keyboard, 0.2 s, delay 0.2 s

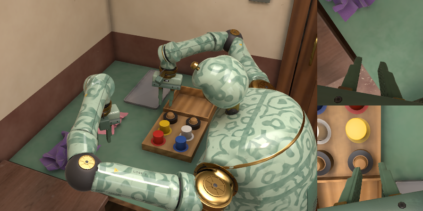R 6 836 1152, -9 99 -12, -98 -6 19, 30. L -205 782 872, -7 100 -1, 92 7 38, 30. Base. Camera 955, -2 59 80, 100 3 0

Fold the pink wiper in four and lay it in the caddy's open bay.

R> a21 f1 w8 i1 e2 j1 L> d8 f11 w36 e8 j1
